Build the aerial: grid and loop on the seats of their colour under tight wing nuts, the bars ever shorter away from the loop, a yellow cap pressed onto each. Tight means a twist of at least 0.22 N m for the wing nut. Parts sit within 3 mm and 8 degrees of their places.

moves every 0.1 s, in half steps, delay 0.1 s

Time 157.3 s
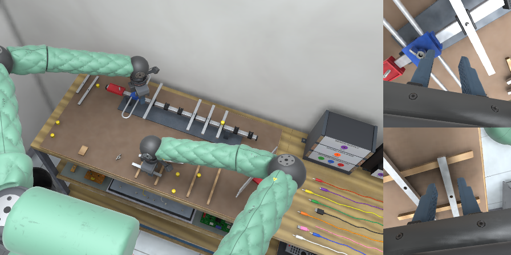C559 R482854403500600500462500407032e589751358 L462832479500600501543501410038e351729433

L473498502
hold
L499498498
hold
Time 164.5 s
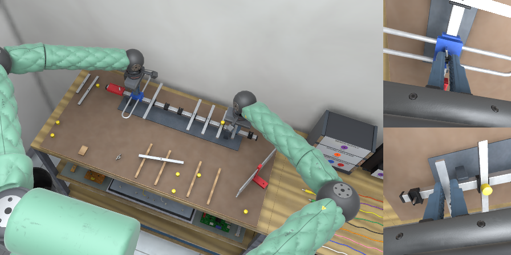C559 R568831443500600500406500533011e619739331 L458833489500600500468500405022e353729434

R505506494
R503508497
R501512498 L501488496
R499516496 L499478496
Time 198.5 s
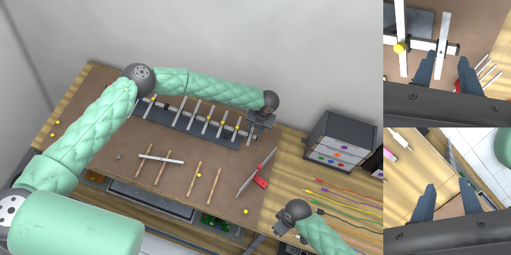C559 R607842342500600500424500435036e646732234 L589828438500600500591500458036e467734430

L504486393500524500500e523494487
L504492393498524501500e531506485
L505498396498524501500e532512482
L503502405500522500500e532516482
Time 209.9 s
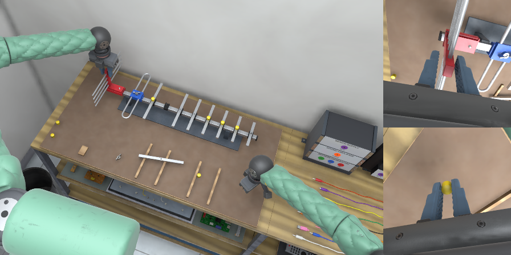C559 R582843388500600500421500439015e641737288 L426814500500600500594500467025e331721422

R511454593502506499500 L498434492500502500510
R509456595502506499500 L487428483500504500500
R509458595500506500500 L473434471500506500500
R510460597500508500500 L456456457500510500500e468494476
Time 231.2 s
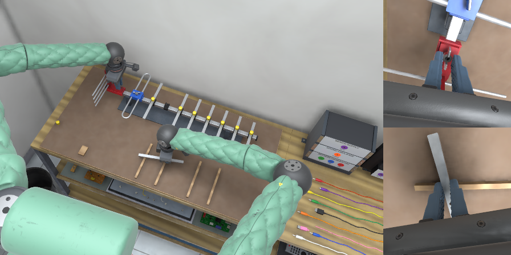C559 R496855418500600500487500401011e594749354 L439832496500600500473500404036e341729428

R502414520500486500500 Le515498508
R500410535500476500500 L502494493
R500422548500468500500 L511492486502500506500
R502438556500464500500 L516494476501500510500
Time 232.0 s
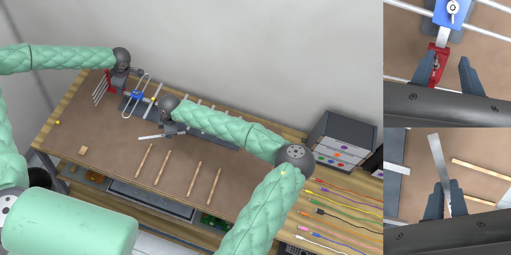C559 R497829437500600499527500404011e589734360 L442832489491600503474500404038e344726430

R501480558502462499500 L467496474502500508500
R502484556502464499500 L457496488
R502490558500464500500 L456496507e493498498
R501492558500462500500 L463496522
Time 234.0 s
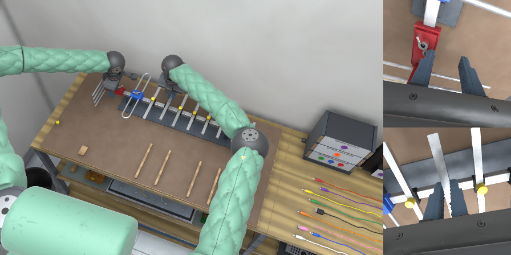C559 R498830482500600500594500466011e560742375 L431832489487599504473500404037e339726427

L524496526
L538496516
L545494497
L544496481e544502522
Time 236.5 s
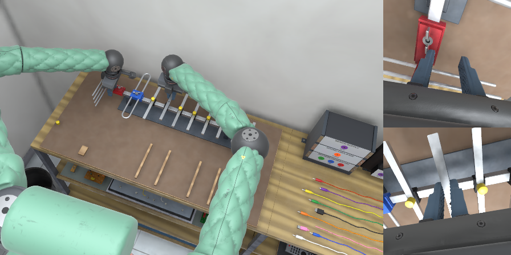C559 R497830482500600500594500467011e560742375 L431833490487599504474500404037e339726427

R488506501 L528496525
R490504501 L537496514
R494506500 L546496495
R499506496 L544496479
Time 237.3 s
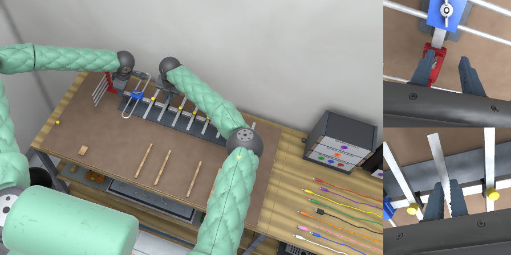C559 R495836483500600500594500467011e556745376 L441833487487599505473501404038e345726430

R501512496 L460496485
R505500494 L456496500
L460500518
R505496496 L469500530
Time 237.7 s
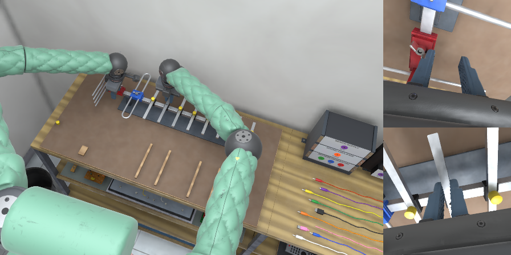C559 R495837483500600500594500467011e556746376 L433833487487599504473501404037e339726427

R503498497 L493498531
R501502498 L511496530500500500500
L530494523499500496500
L539494511497500490500
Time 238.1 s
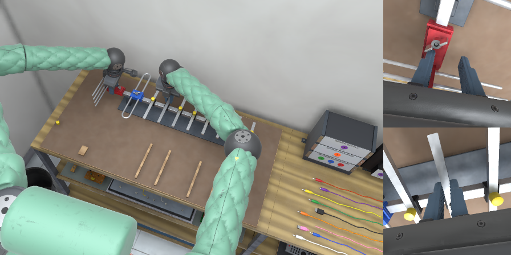C559 R495838483500600500594500467011e556747376 L434833494488599503473500404037e342727428

L538496495497500488500e530508516
R499496496e471512507 L527496486499500488500
Re469510507 L511494495499500490500
L496494507497500490486
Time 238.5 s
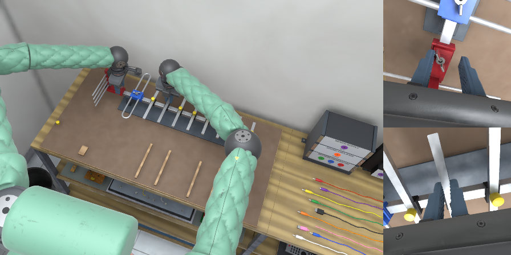C559 R495838483500600500594500467011e556746376 L440833493496600501474500404038e343726429

L493498511498500492500
L494498508
L499496502499500498500
hold
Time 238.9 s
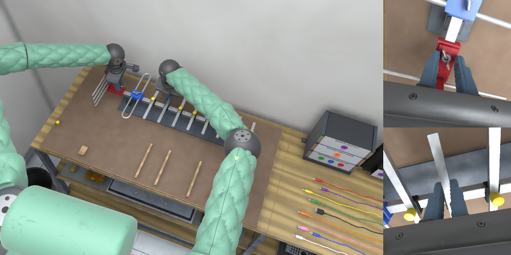C559 R495838483500600500594500467011e556746376 L438833495500600500473500404024e342727428

hold
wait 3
L499496498500500500476
hold
hold
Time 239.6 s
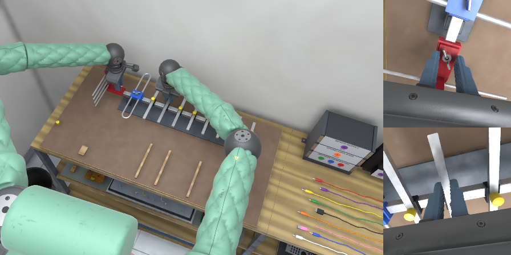C559 R495838483500600500594500467011e556746376 L438833496500600500474500404015e342727428

hold
hold
hold
L501496496500514500500
L501496496500540500500
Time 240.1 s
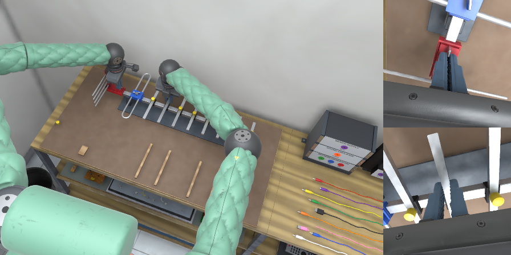C559 R495838483500600500594500467011e556746376 L438833496500600500472500404003e342727428

L501496496500564500500
L501496496500578500500
L501496496500582500500
L501496496500572500500e520504511
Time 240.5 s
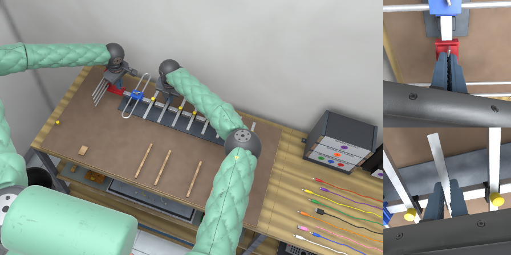C559 R495838483500600500594500467011e556746376 L438833496500600500433500426004e341728428

L501496496500554500500
L501496496500528500500
hold
hold
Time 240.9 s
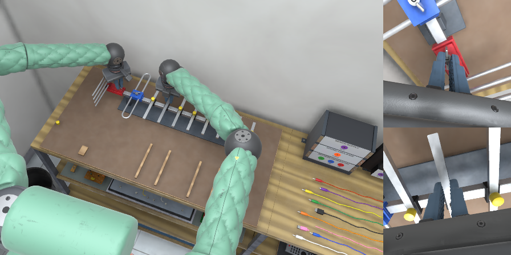C559 R495838483500600500594500467011e556746376 L438833496500600500414500449008e341728428

R501496496500500500513 L499496496500504500514
hold
hold
hold
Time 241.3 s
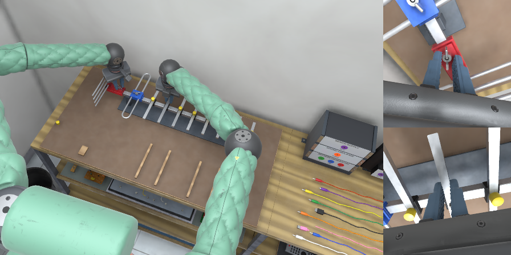C559 R495838483500600500594500467024e556746376 L438833495500600500413500450022e341728428

hold
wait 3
R501494498
R501486496 L501486496
R505474494500502500500 L501472496
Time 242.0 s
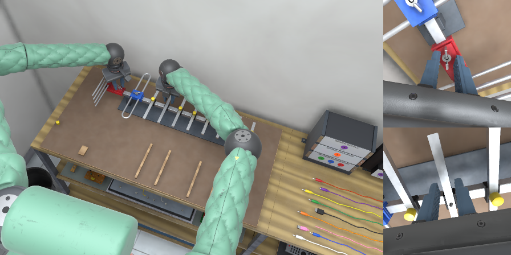C559 R495838483500600500594500467024e556746376 L438833495500600500413500451022e341727428

R521456486500504500500 L501448496
R539444476500508500500 L499426496500498500514
R566446464500512500500 L496404493500496500500
R584460454500516500476 L491392490500492500500e489470493
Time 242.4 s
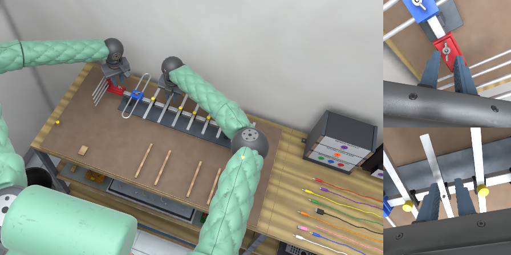C559 R501829480500600500593500463024e567739372 L438821495500600500413500450022e337724426

R595478447500518500500 L481394485500486500500e487468491
R597488446500518500500 L470400484500480500500e476476484
R597500448500518500500 L456420478498474501500e468486478
R593510449498518501500 L446446472498468501500
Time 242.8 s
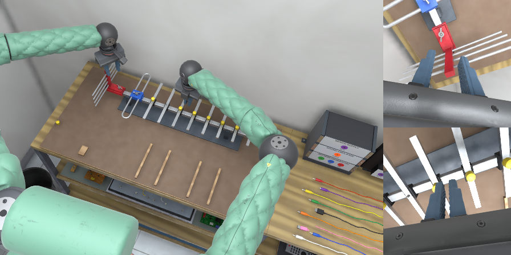C559 R521825470500600501587500451000e587736362 L433800493500600500420500440036e328718420

R583514455498516501500 L443470471500464500500
R568516461500512500500 L443488469501464502500
R544518472500508500500 L442504467499464502500
R526516484500506500500 L442514467498464501500
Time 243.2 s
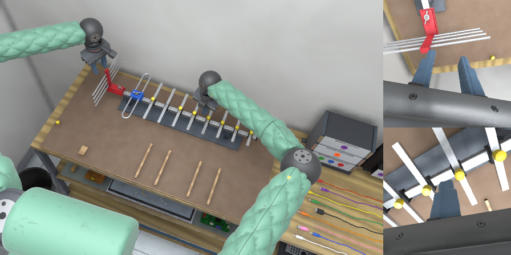C559 R537829461500600500582500443000e598737353 L421795487500600500438500421036e317719411

R512522492 L438524468500462500500
R503526497e479522514 L438530466500462500500e469512474
R499524498 L440534468500462500500
R501528498 L443540469500462500500
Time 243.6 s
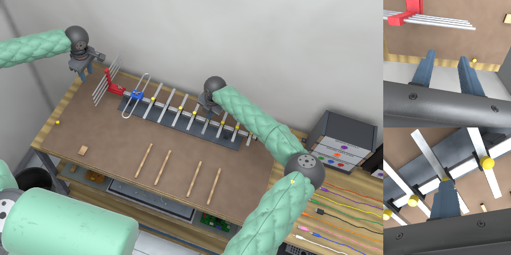C559 R540832460500600500581500441000e598738353 L408801480500600500463500407036e308722402

R501532498 L443548469500462500500
L443550471498464501500
R501514498 L443552471499464502500
R505494494 L443556471501462502500
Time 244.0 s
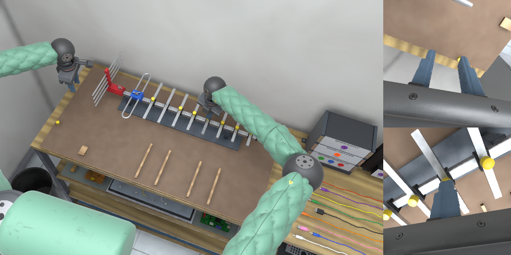C559 R540832460500600501581500441000e597738353 L395811473500600499490499401036e300726393

R531484486 L443558469500462500500
R560478476 L439564464500462500500
R568480469 L440566459502464499500
R562490469 L442574459502464499500
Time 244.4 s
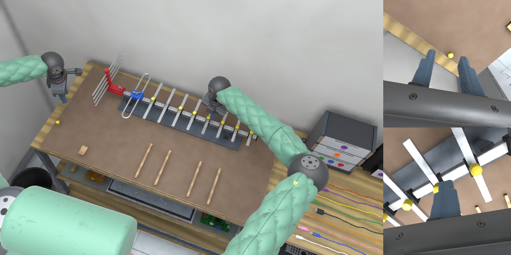C559 R548830458500600500581500441000e605736347 L382826468500600499518499402036e293729384

R542502479 L444584466500466500500
R519510492 L456590478500472500500
R506520498 L466590485500480500500
R502524499 L481576491500488500500
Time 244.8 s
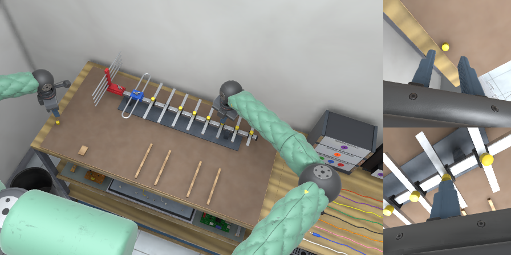C559 R555831454500600500581500441000e607737345 L371844461500600500540499408036e292730382

R501522498 L492550494
R503530497 L498530494501498502500
R503534497 L501512498
R502532499
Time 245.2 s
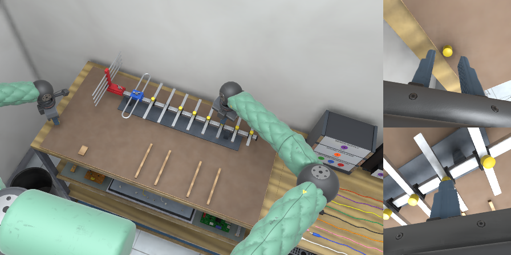C559 R555832454500600501581500441000e607738345 L369855460500600500543500410036e294731385

R501514498
R501496498
R501492498
R501492498 L501492496
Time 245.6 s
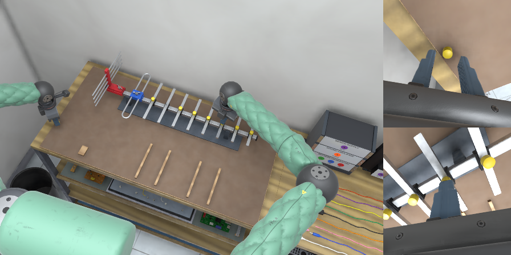C559 R555832455500600499581500441000e607738345 L370856461500600499543500410036e294732385

hold
hold
hold
hold
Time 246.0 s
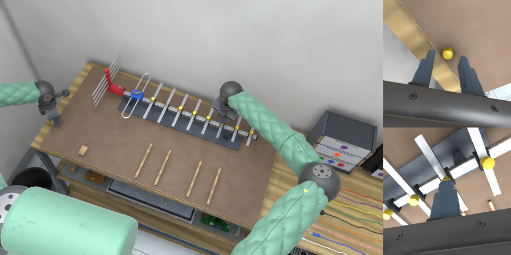C559 R555832454500600500581500441000e608737344 L370855461500600500543500410036e294731385

R530490489 L501506498
R560484478e519494480 L503512497
R573486472e524494476 L503516497
R563498473e517504480 L503518497e519506528
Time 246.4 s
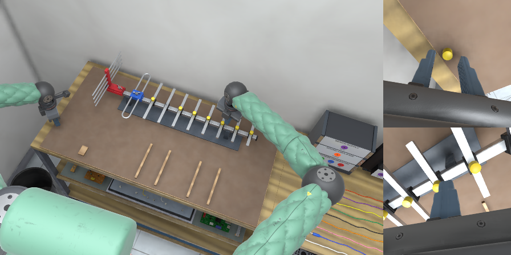C559 R563830452500600500581500441000e613735339 L370857461500600499543500410036e295731386

R542508479 L501518496
R521506492 L499510498
R505518496
R501522498 L499500498502500499464
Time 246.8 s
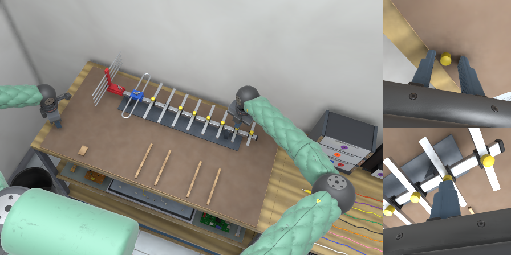C559 R571832449500600500581500441000e615736336 L370861461500600500543500410036e296732388

R499522496 L501496498
R501530496 L501496498500500500500
R501534496
R501532496
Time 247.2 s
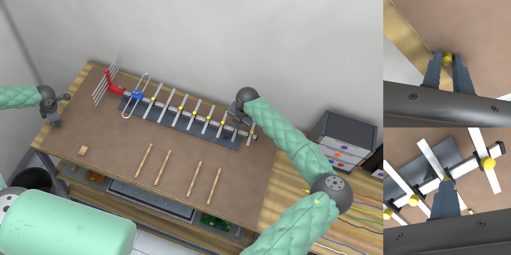C559 R571832449500600501581500441000e615737337 L370861461500600500543500410015e296732388

R501514496
R507494494
R531484485
R559478474
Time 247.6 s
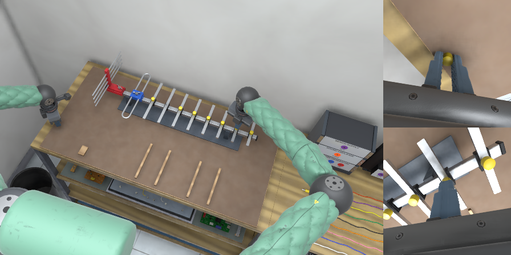C559 R572832449500600500581500441000e616736335 L370861461500600500543500410015e296732388

R566482470 L500486494
R559492472 L500470494
R540502480 L499444496
R522510489 L502422499
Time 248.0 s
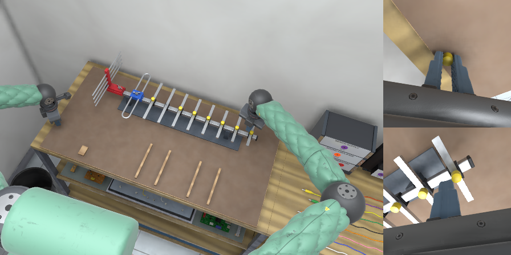C559 R585830444500600500581500441000e622735328 L370857461500600500543500410015e294731385

R505518496 L510404499
R501522498 L521394500
R501522498e485516519 L536394502500502500500
R501530498e484518517 L549398504
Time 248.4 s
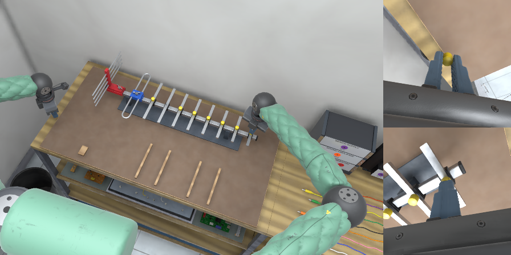C559 R586832443500600500581500441000e622736328 L373836461500600500543500410015e290729379

R501534498 L565402510498502501500
L578410510498504501500
R503514495 L587426512
R503496495 L593438512500504500500
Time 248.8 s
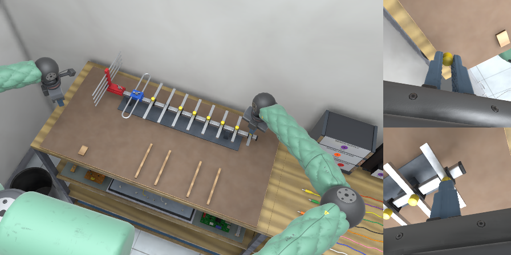C559 R586832443500600501581500441000e621736328 L387817463500600500541500409015e295728386

R501492496 L601444512500504500500
Re494504508 L605448509500504500500e563484577
L604460507500504500500e569480580
L606466506502506499500e576480582
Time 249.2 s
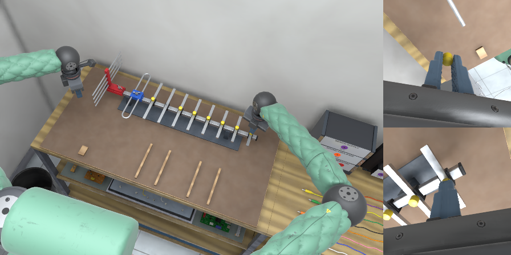C559 R587832444500600500581500441000e622736328 L409807467500600499539500408015e306725400

R499492496 L609478507
L612486511499504498500
L614494512499506498500
L612500513
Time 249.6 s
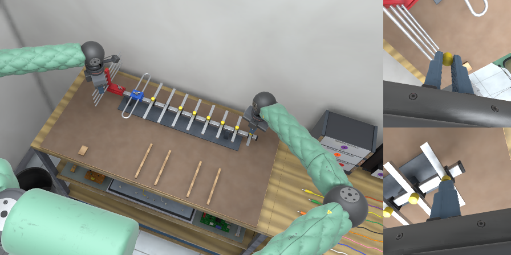C559 R586831444500600500581500441000e622735328 L432803469500600499535499406015e322723415

L616504512500504500500e613494577
Re488506516 L614510510500506500500e611496571
L612514511e613502565
L609520509502504499500e613506558
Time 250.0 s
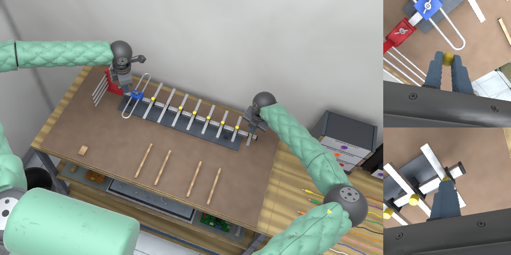C559 R586832444500600500581500441000e622734328 L456805472500600499532499405015e343721429

L605530509502504499500
L605536511502506499500
L599546510
L594556508500504500500e610532534
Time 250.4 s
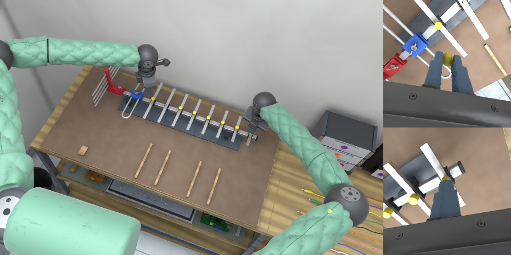C559 R586832444500600500581500441000e622735328 L479812475500600499528500404015e364725438

L575560507e600536527
L551560504502502499500e576538517
R498498494 L527552498e553534511
L510526499
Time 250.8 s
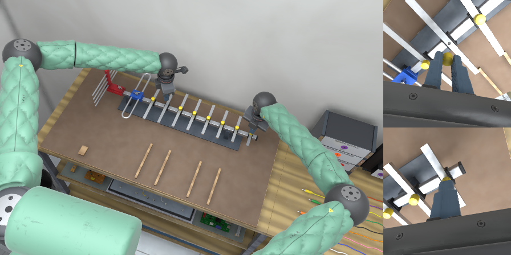C559 R586832444500600500581500441000e622734328 L493826477499600499527499404015e378730442

L501510498
hold
L501498496
hold
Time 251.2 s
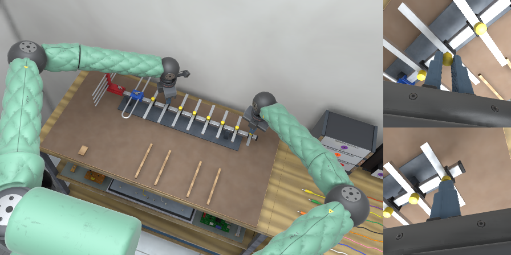C559 R586831443500600500581500441000e622735327 L494829477500600500527500404015e379731442

hold
L499498498
R499498498 L498498499
R499498498 L498498499
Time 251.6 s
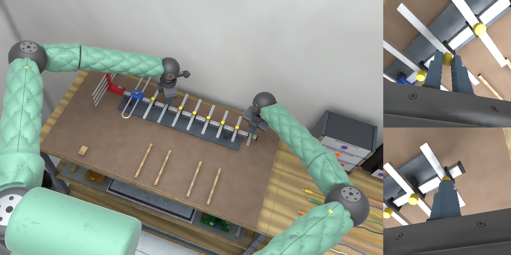C559 R586832443500600500581500441000e622735327 L494829477500600500527500404015e378731442

hold
hold
hold
R500488494 L496500495
R496476487500500500540 L494504493
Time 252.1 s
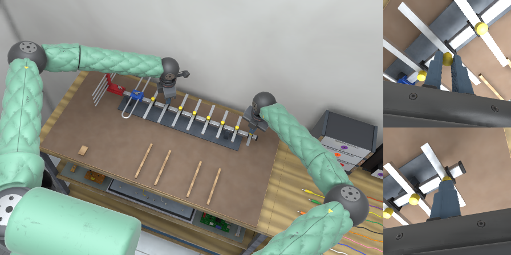C559 R586832444500600500581500441000e622735327 L494829477500600500527500404015e378731442

R485460471 L494508493
R475448451 L494510493
R466442433 L496508495
R459442425e520472469 L501508496
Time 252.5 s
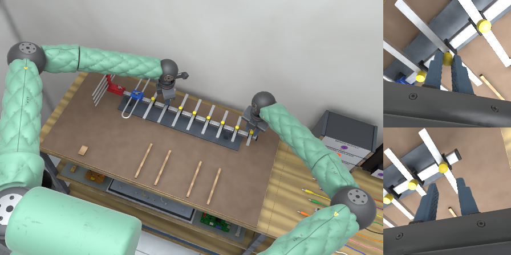C559 R582823436500600500581500441040e627729321 L492832476500600500527500404015e377733441

R461448426e519476472 L501508498
R466458435e514484477 L501510498
R473470452e507494488 L499512498
R485482471 L499510498
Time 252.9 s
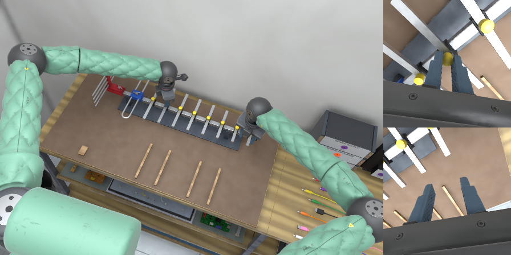C559 R574813422500600501581500441040e631722313 L492834476500600500527500404015e378733442

R492494486 L499508498
hold
R499496496
hold
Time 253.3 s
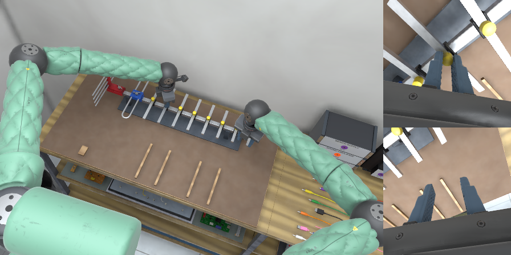C559 R573812420500600500581500441040e632722312 L493835476500600500527500404015e379734442

hold
R501498498
L499500498500502500512
hold
L499498496500500500500
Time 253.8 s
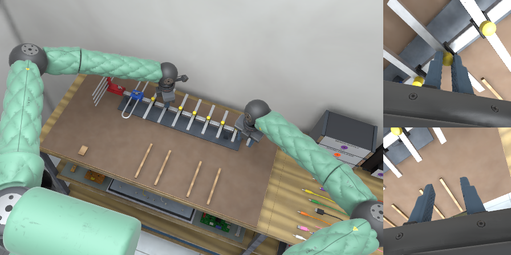C559 R573812420500600500581500441040e632722312 L492836476500600500526500403026e379734442

hold
L499490498
L499484498
L496474499
